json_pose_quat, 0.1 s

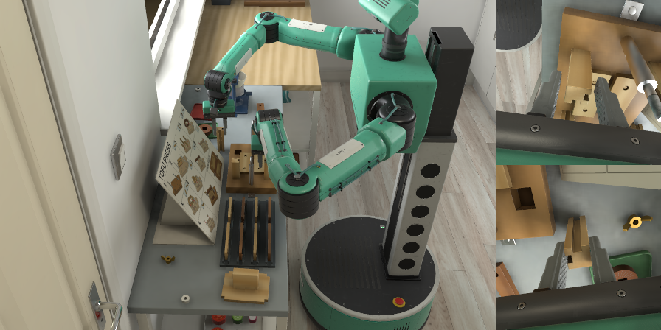R 615 -68 87, 0 0 -100, 100 10 0, 25. L 437 124 92, 0 -22 -98, 100 0 0, 39. Base. Camera 438 1539 1219, 4 -78 -63, -100 -4 -1
{"right": {"position": [0.615, -0.068, 0.087], "rotation": [0.001, -0.671, -0.741, 0.001], "gripper": 0.025}, "left": {"position": [0.437, 0.124, 0.092], "rotation": [0.078, 0.702, 0.704, -0.076], "gripper": 0.039}, "base": [0.000, 0.000, 0.000]}

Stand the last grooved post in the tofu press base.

{"right": {"position": [0.612, -0.066, 0.108], "rotation": [0.001, -0.673, -0.740, 0.001], "gripper": 0.017}, "left": {"position": [0.437, 0.128, 0.112]}}
